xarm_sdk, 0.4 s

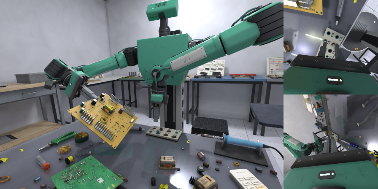R 593 -142 202, -14 79 -60, 9 -59 -80, 2. L 423 65 81, 2 -10 -100, -99 -17 0, 28. Base. Camera 1018 289 333, -88 -43 -21, -43 90 -5
right.set_servo_cartesian([592.5, -142.1, 201.9, -126.9, 0.4, 9.4])
right.set_gripper_position(19)
left.set_servo_cartesian([423.0, 65.1, 81.4, -179.9, -5.6, -80.4])
left.set_gripper_position(213)
base.move(0.0, 0.0, 0.0)

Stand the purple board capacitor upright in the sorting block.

right.set_servo_cartesian([592.6, -142.0, 202.6, -126.4, 0.3, 9.4])
right.set_gripper_position(0)
left.set_servo_cartesian([479.5, 28.0, 146.1, -180.6, -20.9, -79.8])
base.move(-0.1, 0.0, 0.0)
